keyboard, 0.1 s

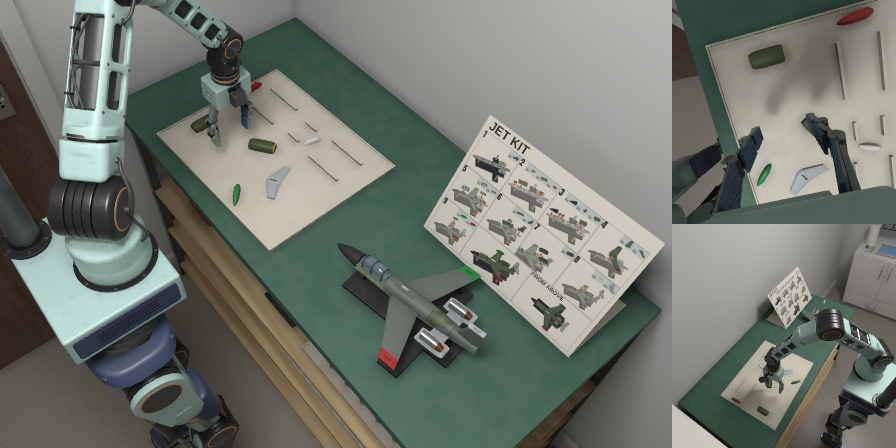R -249 1120 1129, -7 99 8, 74 -1 67, 77. Base. Camera 1203, 0 80 60, 100 0 0

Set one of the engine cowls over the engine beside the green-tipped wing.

> a18 f4 w20
